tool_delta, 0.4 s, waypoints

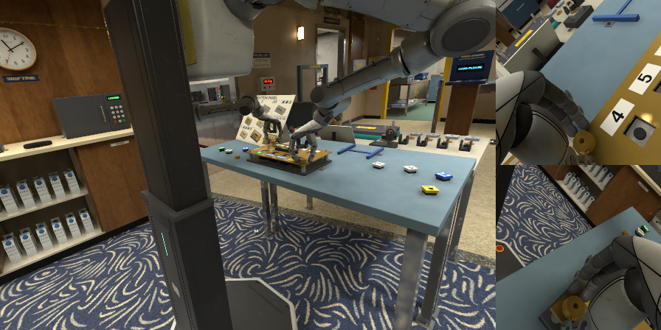R 180 284 837, 1 100 1, -88 1 48, 31, tips 15 27 134, 25 74 135, 6 74 135, -11 43 71. L 101 282 1161, -1 100 -1, -94 -2 -34, 31, tips 15 -27 134, 26 -74 136, 7 -74 135, -11 -44 71. Base. Camera 1196, -3 33 94, 100 9 0

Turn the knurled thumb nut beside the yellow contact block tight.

R500499499499501389493t501504500i501495500m501495500r500500499 L500500499502500387492t501495500i500506500m500505500r500500499 B500500500
